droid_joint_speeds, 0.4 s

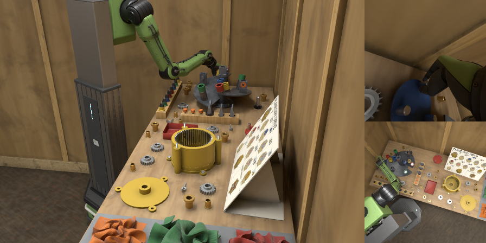R joints 16 10 84 -59 -9, 593 -268 47, 7 -27 -96, 99 9 5, 5, tips 15 32 124, 16 60 126, 6 44 74, -10 40 66. Torso joints 760. Base. Camera -1072 -1515 782, 65 62 -44, 68 -73 -2

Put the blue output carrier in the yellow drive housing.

[0.00, 0.00, 0.00, 0.00, 0.00, 1.00, 0.001, 0.018, -0.007, 0.003, -0.024, -0.008, 0.000, -0.001, -0.004, 0.000, 0.000, -0.003, 0.000, 0.000, 0.000, 0.000]
